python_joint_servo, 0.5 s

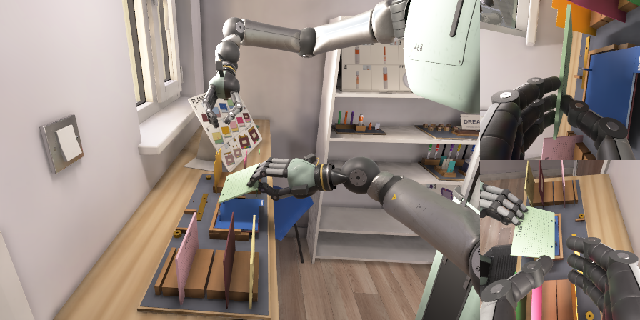R joints 70 49 -64 87 -72 23 128, 583 -152 249, 1 71 -70, 100 0 1, 16, tips 0 -18 145, 23 16 146, 0 16 147, -23 16 146. L joints 24 33 -94 118 66 -33 23, 475 5 133, 90 -34 -27, -30 -4 -95, 0, tips 0 7 144, 23 -8 146, 0 -8 147, -23 -8 147. Torso joints 861. Base. Camera 473 642 455, 7 -92 -38, -100 -7 0
right.servo_j([1.217, 0.856, -1.115, 1.513, -1.261, 0.399, 2.236])
right.gripper.move(0.016)
right.move_thumb(0.000, -0.018, 0.145)
right.move_index(0.023, 0.016, 0.146)
right.move_middle(0.000, 0.016, 0.147)
right.move_ring(-0.023, 0.016, 0.146)
left.servo_j([0.411, 0.568, -1.644, 2.053, 1.152, -0.579, 0.394])
left.gripper.move(0.000)
left.move_thumb(0.000, 0.007, 0.144)
left.move_index(0.023, -0.008, 0.146)
left.move_middle(0.000, -0.008, 0.147)
left.move_ring(-0.023, -0.008, 0.147)
torso.move(0.861)
base.move(0.000, 0.000, 0.000)

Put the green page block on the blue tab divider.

right.servo_j([1.219, 0.854, -1.115, 1.510, -1.263, 0.400, 2.236])
right.gripper.move(0.017)
right.move_middle(0.000, 0.016, 0.146)
left.servo_j([0.198, 0.375, -1.559, 1.733, 1.288, -0.186, 0.277])
left.move_thumb(0.000, -0.021, 0.126)
left.move_index(0.023, 0.009, 0.138)
left.move_middle(0.000, 0.010, 0.137)
left.move_ring(-0.023, 0.010, 0.138)
torso.move(0.860)
